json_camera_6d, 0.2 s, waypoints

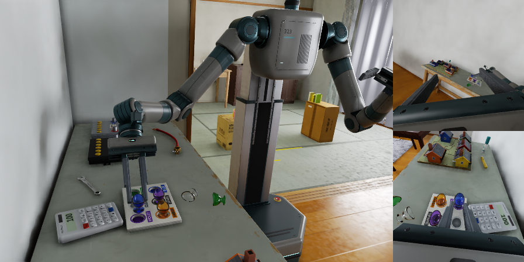R -153 172 686, 19 88 -42, -95 6 -31, 28. L 579 -131 819, -76 25 -60, -59 -64 49, 128. Camera 443, 4 -95 -32
{"right": {"position": [-0.153, 0.172, 0.686], "rotation": [0.245, -0.462, -0.852, -0.950, 0.062, -0.307], "gripper": 0.028}, "left": {"position": [0.579, -0.131, 0.819], "rotation": [0.264, -0.727, -0.634, -0.593, -0.641, 0.488], "gripper": 0.128}}

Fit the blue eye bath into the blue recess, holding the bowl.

{"right": {"position": [-0.144, 0.132, 0.726], "rotation": [0.247, -0.464, -0.851, -0.949, 0.063, -0.310], "gripper": 0.027}, "left": {"position": [0.579, -0.131, 0.819], "rotation": [0.264, -0.728, -0.632, -0.593, -0.640, 0.489], "gripper": 0.128}}
